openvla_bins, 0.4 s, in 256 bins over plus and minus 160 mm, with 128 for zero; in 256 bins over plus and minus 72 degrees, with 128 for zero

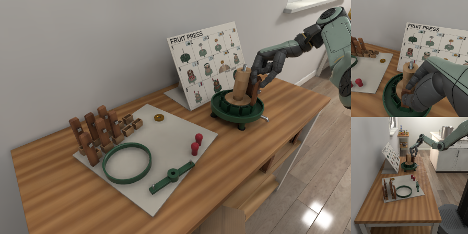R 304 -128 717, -34 90 26, -66 -43 62, 4, tips 20 39 148, 21 71 150, 8 54 75, -13 52 68. Base. Camera 518, -1 -79 -61

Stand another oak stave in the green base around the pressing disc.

127 114 107 130 126 126 12 128 128 128 128 130 128 128 127 136 128 127 133 128 128 128
